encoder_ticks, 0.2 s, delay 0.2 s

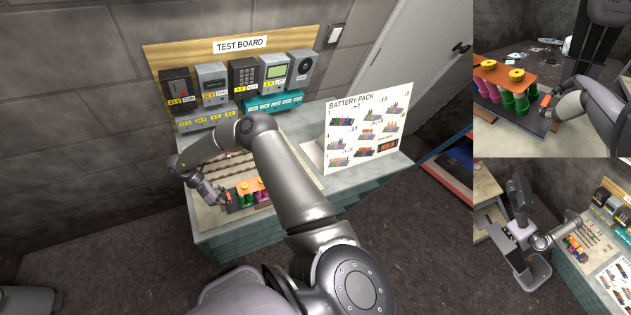R joints 101 10 46 83 131 100 76, 373 -115 901, -7 -66 -75, -99 10 0, 14, tips 13 21 104, 13 59 105, 6 38 53, -8 36 47. Torso joints 798. Base. Head -25 52. Camera 119 -33 1464, 56 -26 -79, -42 -91 0
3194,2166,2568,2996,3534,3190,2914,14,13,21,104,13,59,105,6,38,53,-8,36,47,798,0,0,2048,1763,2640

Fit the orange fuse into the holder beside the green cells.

3217,2254,2600,3063,3522,3120,2846,0,14,28,103,14,52,104,6,37,55,-8,35,49,798,0,0,2048,1764,2641
